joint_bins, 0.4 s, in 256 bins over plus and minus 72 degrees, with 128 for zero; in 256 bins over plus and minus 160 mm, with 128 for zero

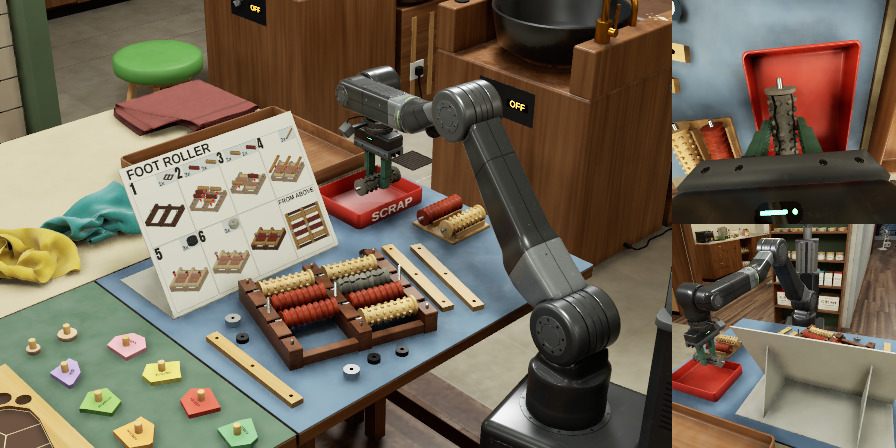R joints 20 53 42 0 85 -96, 668 -287 74, 0 0 -100, 97 -23 0, 37. Torso joints 299. Base. Camera -529 1541 1168, 51 -71 -48, -81 -58 -1

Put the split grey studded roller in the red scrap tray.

128 128 130 128 126 128 62 128 128 128 128
